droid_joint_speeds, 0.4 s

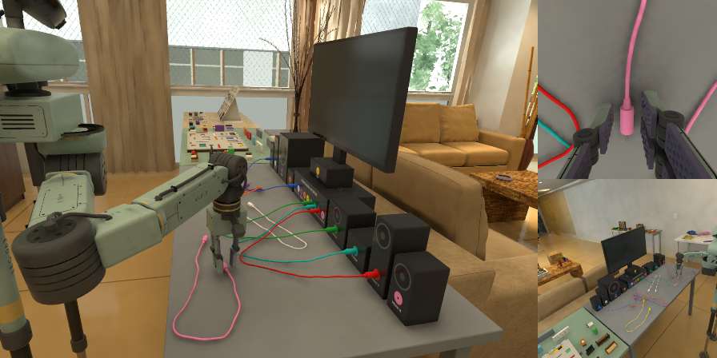R joints 84 87 -83 133 96 -95 -54, 555 -89 30, -1 6 -100, -97 -25 0, 26. Torso joints 585. Base. Camera 479 -804 487, 23 92 -32, 97 -23 4

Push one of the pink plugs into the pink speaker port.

[0.00, -0.03, -0.07, 0.00, -0.07, 0.02, 0.00, 0.78, 0.000, 0.000, 0.000, 0.000]
